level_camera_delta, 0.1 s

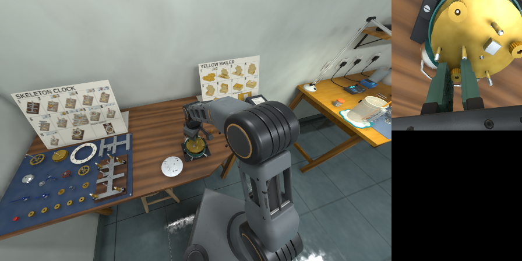R -12 570 403, 0 100 0, -53 0 -84, 13. Base. Head 17 52. Camera 643, 0 79 61, 100 0 0

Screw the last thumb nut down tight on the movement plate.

R500500500500556500487 B500500500
